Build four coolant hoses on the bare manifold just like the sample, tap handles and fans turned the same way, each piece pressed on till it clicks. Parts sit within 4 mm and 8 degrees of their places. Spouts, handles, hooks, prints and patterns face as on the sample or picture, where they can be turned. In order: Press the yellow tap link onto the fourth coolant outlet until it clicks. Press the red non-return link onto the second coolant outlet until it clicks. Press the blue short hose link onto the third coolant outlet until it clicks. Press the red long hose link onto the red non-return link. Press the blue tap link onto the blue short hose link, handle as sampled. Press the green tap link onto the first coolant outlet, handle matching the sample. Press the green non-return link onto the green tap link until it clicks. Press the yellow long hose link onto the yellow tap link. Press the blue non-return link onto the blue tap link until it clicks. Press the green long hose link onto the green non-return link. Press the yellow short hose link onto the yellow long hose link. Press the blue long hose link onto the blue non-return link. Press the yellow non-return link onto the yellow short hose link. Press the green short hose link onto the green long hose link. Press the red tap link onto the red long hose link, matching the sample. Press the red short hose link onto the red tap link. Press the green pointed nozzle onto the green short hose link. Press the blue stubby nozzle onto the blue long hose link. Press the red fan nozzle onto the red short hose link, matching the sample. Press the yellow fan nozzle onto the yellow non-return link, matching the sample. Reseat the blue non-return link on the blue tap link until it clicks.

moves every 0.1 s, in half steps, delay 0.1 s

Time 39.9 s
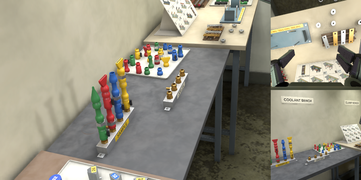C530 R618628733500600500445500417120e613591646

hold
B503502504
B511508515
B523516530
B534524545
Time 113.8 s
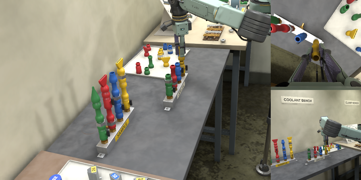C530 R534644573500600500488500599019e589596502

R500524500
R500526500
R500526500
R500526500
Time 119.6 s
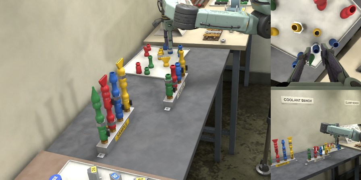C530 R527668655501600500488500599032e539602566

R500506500
hold
hold
hold
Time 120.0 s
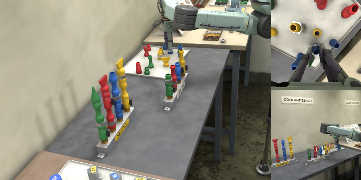C530 R528669655501600500488500599021e539602566

hold
R501488498
R500474492
R498454471
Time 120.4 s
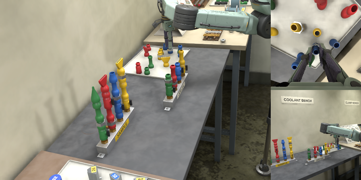C530 R528666655501600500488500599020e540601565

R495438452
R493432429
R491438415500498500500
R488448406e534484415
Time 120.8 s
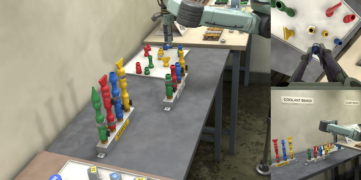C530 R526653641500600500488500599020e545595553

R486454400e537492417
R485460396498498501500e541494418
R486464392
R490466391499498498500
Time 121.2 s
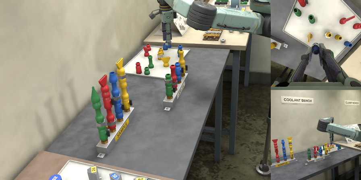C530 R523644620499600500487500599020e554593535

R490470393499498498500
R492472390
R495476393498498501500
R498476388498496501500
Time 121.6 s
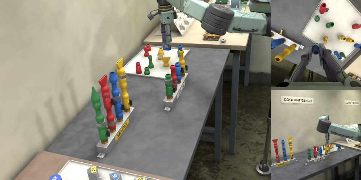C530 R522638597500600500485499599020e566593519

R502478389
R507482392e563516445
R513486392500498500500e568514447
R519490397e583488454
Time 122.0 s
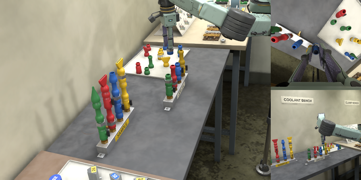C530 R523634574499600501484499599020e580596507

R525494404498498499500e583482462
R522500429498498499500
R515506456
R507508479
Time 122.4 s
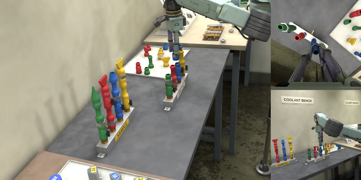C530 R527634558500600500483500598020e593595500

hold
hold
R501500502
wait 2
R500508500
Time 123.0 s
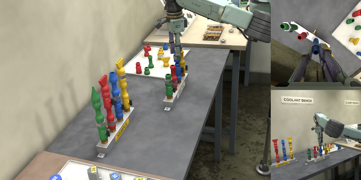C530 R528634558500600500483500598020e594595500

R500516500
R500522500500498500500
R500524500
R500526500
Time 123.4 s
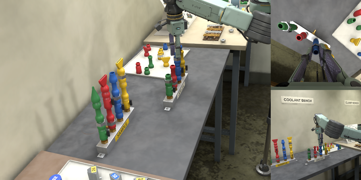C530 R528638558500600500482500598020e594597499

R500526500
R500526500
R500532500
R500536500
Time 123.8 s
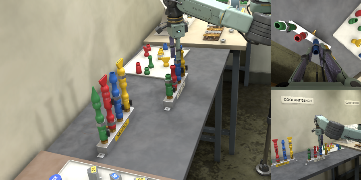C530 R528640558499600500482500598020e594598499

R500538500
hold
hold
R500520500
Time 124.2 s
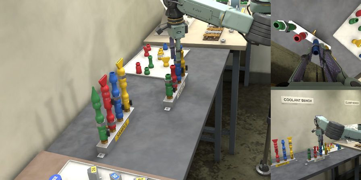C530 R528641558499600500482500598020e594598499

R500508500
R500502500
R500496500
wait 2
R500496500500500500512
